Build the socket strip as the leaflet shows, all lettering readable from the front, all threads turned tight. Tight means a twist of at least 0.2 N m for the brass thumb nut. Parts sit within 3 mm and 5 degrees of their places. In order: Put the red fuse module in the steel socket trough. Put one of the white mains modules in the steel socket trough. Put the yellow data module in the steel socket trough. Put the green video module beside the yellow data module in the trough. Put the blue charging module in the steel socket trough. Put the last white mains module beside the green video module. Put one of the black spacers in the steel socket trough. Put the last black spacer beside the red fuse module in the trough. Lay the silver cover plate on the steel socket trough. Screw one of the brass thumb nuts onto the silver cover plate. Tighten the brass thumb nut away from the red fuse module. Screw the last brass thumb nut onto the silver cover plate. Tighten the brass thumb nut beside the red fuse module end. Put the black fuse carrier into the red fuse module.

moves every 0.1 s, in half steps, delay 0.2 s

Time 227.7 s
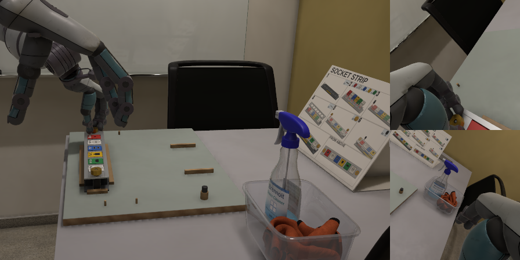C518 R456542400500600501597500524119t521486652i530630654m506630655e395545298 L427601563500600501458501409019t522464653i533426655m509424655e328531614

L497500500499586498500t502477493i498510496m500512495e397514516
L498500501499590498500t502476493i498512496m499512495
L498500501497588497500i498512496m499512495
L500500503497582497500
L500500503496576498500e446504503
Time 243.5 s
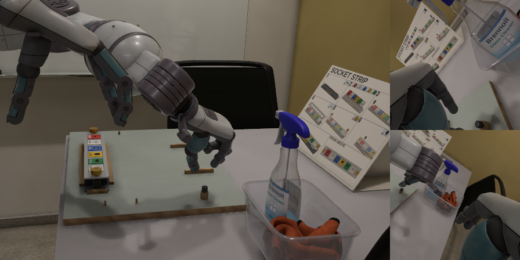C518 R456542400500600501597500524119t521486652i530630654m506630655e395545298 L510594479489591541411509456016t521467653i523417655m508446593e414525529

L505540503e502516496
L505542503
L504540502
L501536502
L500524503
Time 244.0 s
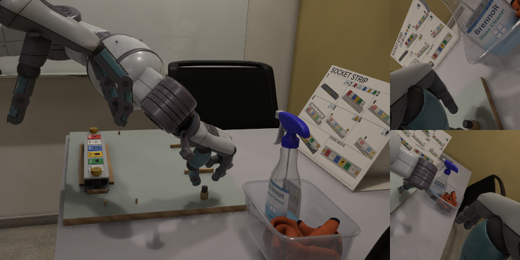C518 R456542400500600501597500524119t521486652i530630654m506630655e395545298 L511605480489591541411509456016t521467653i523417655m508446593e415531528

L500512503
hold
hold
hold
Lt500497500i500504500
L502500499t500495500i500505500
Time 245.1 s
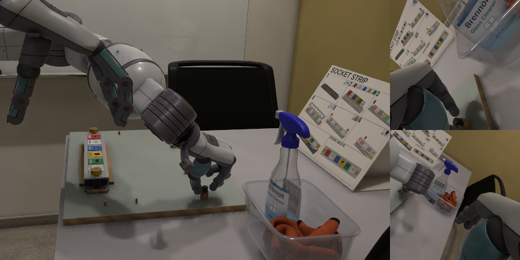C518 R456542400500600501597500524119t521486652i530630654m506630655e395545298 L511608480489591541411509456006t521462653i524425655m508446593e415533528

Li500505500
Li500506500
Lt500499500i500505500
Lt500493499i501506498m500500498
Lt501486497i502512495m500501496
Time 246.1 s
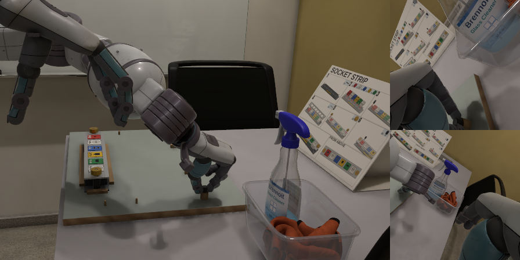C518 R456542400500600501597500524119t521486652i530630654m506630655e395545298 L512608480489591541411509456001t521461653i525433655m508446588e415533528

L494440505e495458509
L480434516m500500496
L459438535
L440454556t504483495m500500496
L429474568e459470592
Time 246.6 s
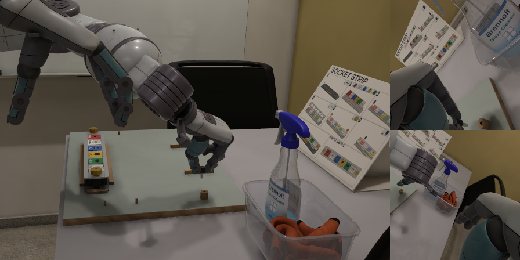C518 R456542399500600501597500524119t521486652i530630654m506630655e395545298 L507593484490591541410510457001t520461653i525433655m508446582e412523535

L422490573m500499498e456480592
L422498573e453488589
L422500573e448488588
L421502574e444490586
L421500574e443492579
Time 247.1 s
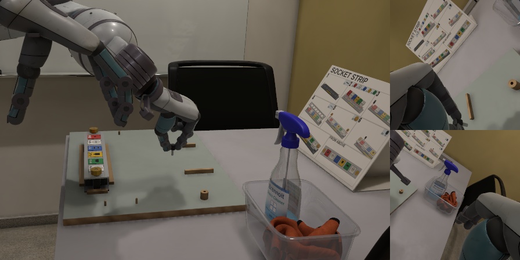C518 R456542400500600501597500524119t521486652i530630654m506630655e395545298 L489590501490591541410510457001t521461653i525433655m509445579e403519555

Re499494498 L421500574e439494577
L422500573e435496575
Re504504505 L420506572e431500574
L422498573e427496569
L421500574e423500567
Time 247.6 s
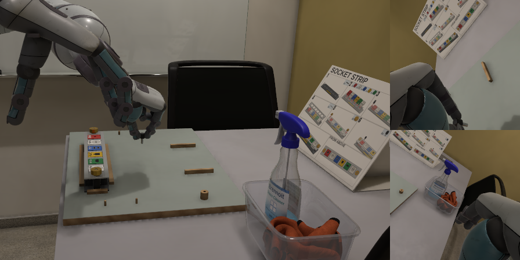C518 R456542400500600501597499524119t521486652i530630654m506630655e395544298 L466590522490591541410510457001t521461653i525433655m509445579e383517581

Re500498500 L421502574e417504566
L422500573e412506566
L422500573e408504561
L424504571e406512558
L432508565e412514547
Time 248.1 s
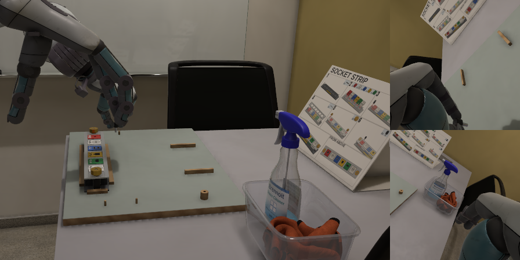C518 R456542400500600501597500524119t521486652i530630654m506630655e395545298 L445590542490591541410509457001t521461653i525433655m509445579e360518600

L440520556e425520537
L457530539e448518524
Re500498500 L478536523500498500500
L492532509e494514505
Le501512502
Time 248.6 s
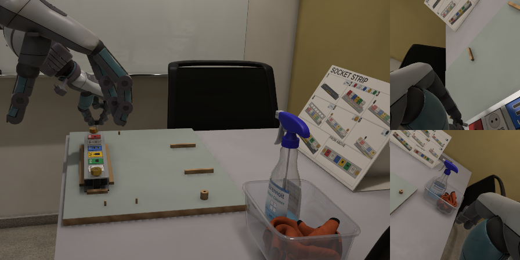C518 R456543400500600501597500524119t521486652i530630654m506630655e396546298 L432596555489591541411509456001t521461653i525433655m509445579e342522609

L497506500
hold
hold
L500500497503500500500
L501502494506500501500
L499504493508500501500
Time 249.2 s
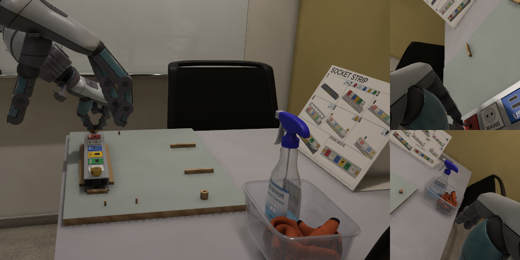C518 R456542400500600501597500524119t521486652i530630654m506630655e395545298 L432597555489591541411509456001t521461653i525433655m509445579e343523609

L498504494511500501500
L499504496508500501500t505483496i503516494m500499499
L499506498
hold
L500504500
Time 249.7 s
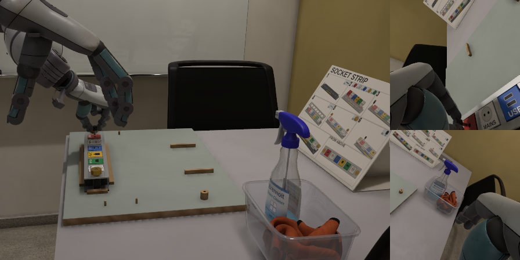C518 R456542400500600501597500524119t521486652i530630654m506630655e395545298 L431598554489588547411512456002t521461653i525433655m508445579e347523607

L502504499
L502504499
L500504500
L500506500
hold
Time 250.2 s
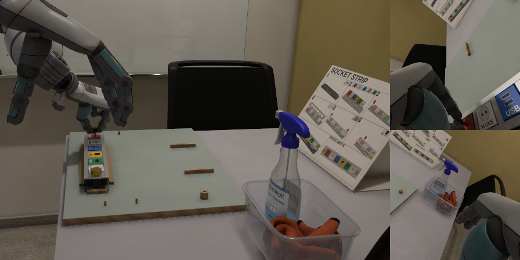C518 R456542400500600501597500524119t521486652i530630654m506630655e395545298 L431599554489587547411512456002t522460653i526433655m508444578e347524607

L500500500
hold
hold
hold
hold
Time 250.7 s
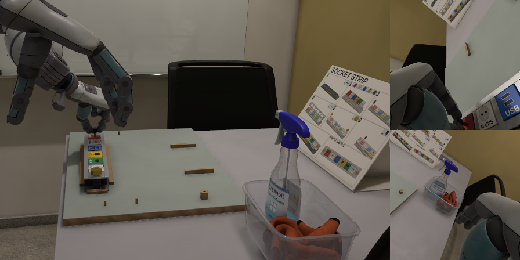C518 R456542400500600501597500524119t521486652i530630654m506630655e395545298 L431599554489587547411512456002t522460653i526433655m508444578e347524607

hold
L500498500
L500494500
hold
hold
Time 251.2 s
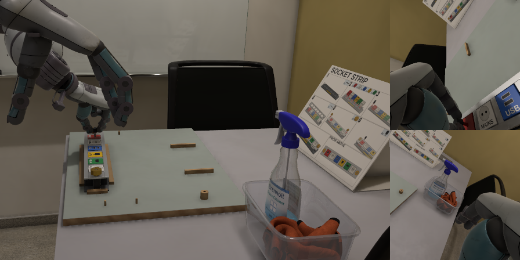C518 R456542400500600501597500524119t521486652i530630654m506630655e395545298 L431599554489587547411512456002t522460653i526433655m508444578e347524607

hold
L500500503
hold
L500502503
L500502503
L500504503
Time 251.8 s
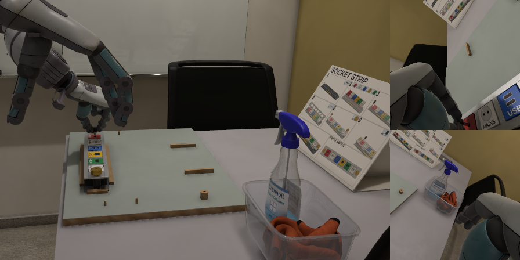C518 R456542400500600501597500524119t521486652i530630654m506630655e395545298 L431598554489587547411512456002t522460653i526433655m508444578e347524607

L500504500
L500504500t505483495i501516494
L500504500
L500504500
L500506500
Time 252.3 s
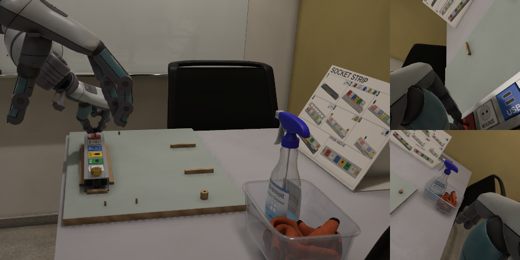C518 R456542400500600501597500524119t521486652i530630654m506630655e395545298 L431599554489587547411512456002t523460653i525433655m508444578e347524607

hold
hold
hold
L501504502t502483495
L501508502
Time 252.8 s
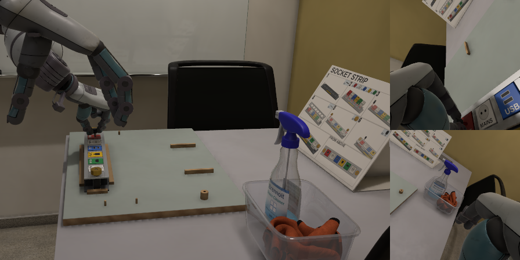C518 R456542400500600501597500524119t521486652i530630654m506630655e395545298 L431600554489587547411512456002t525461653i525433655m508444578e347524607

L501512502
L500514500t501483495
L500514500
hold
hold
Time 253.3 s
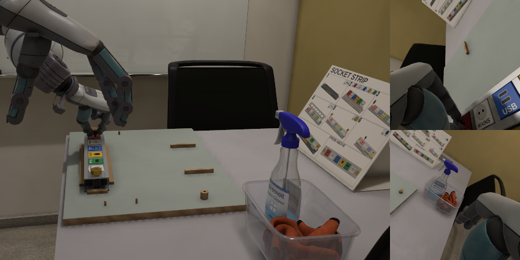C518 R456542399500600501597500524119t521486652i530630654m506630655e395545298 L431601554489587547411512456002t522460653i525432655m508444578e347525607

hold
L500500500
hold
L500502500
hold
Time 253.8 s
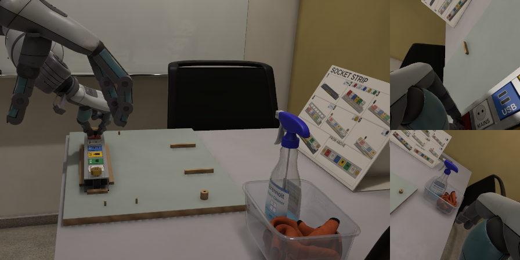C518 R456542400500600501597500524119t521486652i530630654m506630655e395545298 L432601554488587547411512456002t522460653i525432655m508444578e347525607

L500500500
hold
hold
hold
Lt502488497i502511496
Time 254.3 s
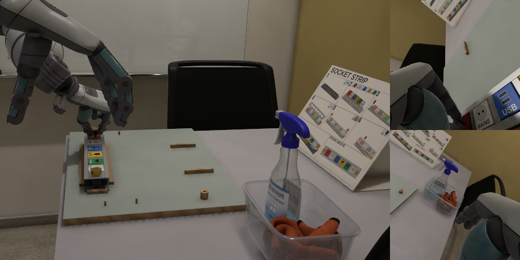C518 R456542400500600501597500524119t521486652i530630654m506630655e395545298 L432601554489587547411512456002t523460653i525432655m508444578e347525607

Lt500496499i500503499
Lt500501500i500499500
hold
Lt500501500
Lt500501500i500500499
Lt501504500i500497500
Lt500507500i499491499m500500502
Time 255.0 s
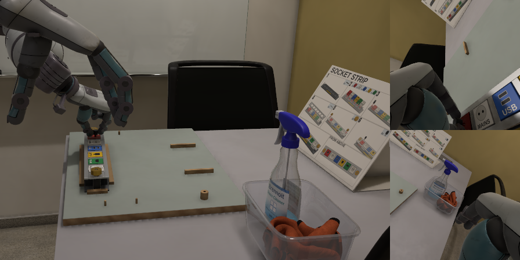C518 R456542400500600501597500524119t521486652i530630654m506630655e395545298 L432601554489587547411512456005t522462653i524430656m508444578e347525607

Lt500508500i499488499m500502509
Lt500507500i499492500m500501506
L500500500497500500500t499501500i499497500m500501509
L497496503488502494500m500500506
L495494507476502489500t500497500m500500506
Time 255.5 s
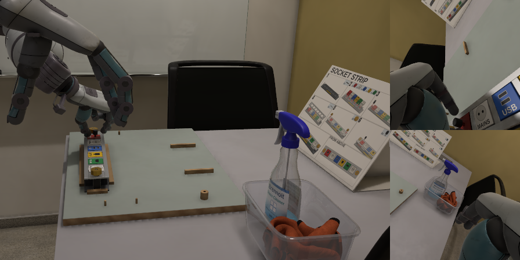C518 R456542400500600501597500524119t521486652i530630654m506630655e395545298 L432601554489588547411512456017t522470653i523419655m509446585e347525607

L493488508469502487500t500497500i500501500
L495484507469504487500t500497500m500500502
L497482505469504487500t500497500m500500502
L497484505470504488500t500497500e419510521
L498482507469504487500e423506516
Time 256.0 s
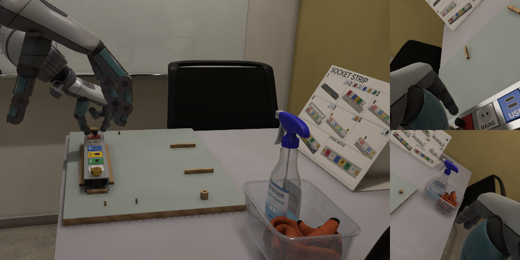C518 R456542400500600501597500524119t521486652i530630654m506630655e395545298 L431599554498597526411510456013t522466653i523420655m509446592e328529614

L497484505470502488500
hold
L501496502493500498500
hold
hold
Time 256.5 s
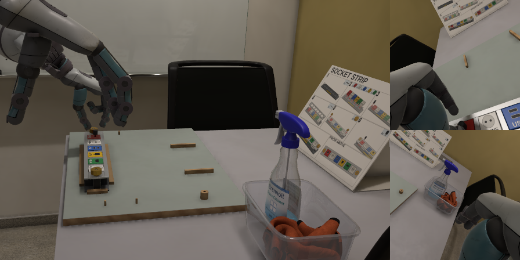C518 R456542400500600501597499524119t521486652i530630654m506630655e395545298 L430596554506600505410508456010t522464653i523420655m509446593e316531617

Lt499498500i500502500
Lt500495500i501505500
Lt500495500
Lt500495500i501505500
Lt499496500i500505500
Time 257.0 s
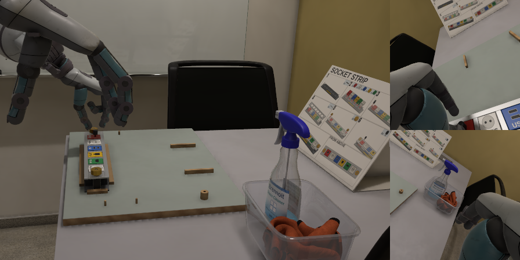C518 R456542400500600501597500524119t521486652i530630654m506630655e395545298 L431596554506600504410507456006t522461653i524423655m509446593e315531617

Lt500496500
Lt500495500i500505500
Lt500495500i500505500
Lt500495500i501505500
Lt500495500i501505500
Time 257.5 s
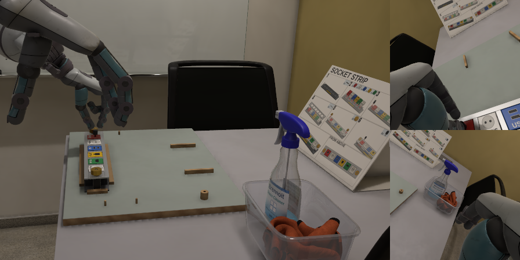C518 R456542400500600501597500524119t521486652i530630654m506630655e395545298 L431596554506600504410507456000t521453653i524431655m509446593e315531617

Lt500495498i501505498m500500499
L500504500t502484494i503517494m500500497
L501508502t502481493i503519493m500501496
L501510502t501489497i502511497m500500496
L500510500t500498499i500503499m500500496
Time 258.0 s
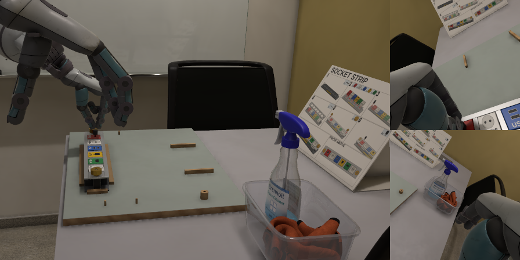C518 R456542400500600501597500524119t521486652i530630654m506630655e395545298 L431597554506600504410507456000t521449653i526435655m509446590e315531617

L499510498i500502499m500500496
L498512501i500502499m500500496
L498514501m500499498
L501516502t502484494i503516494
L501518502t504472488i506529487m500499499
